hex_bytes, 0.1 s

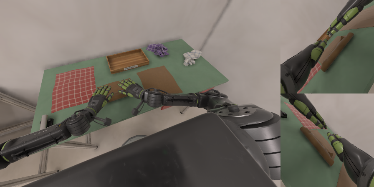R -65 516 304, -25 94 24, -68 -34 64, 30, tips 55 104 75, 27 144 97, 4 153 102, -18 145 97, -40 123 85. L -204 517 250, 3 94 33, -10 34 -94, 29, tips 55 -104 74, 27 -144 97, 4 -153 102, -18 -145 98, -40 -123 85. Base. Head -20 58. Camera 1427, 0 85 53, 100 0 0

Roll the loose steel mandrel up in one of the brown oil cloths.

81378A8537878267DDB2080080080080080080080080080080080080080080080082487C84C874817839B01800800800800800800800800800800800800800800800800800800800800
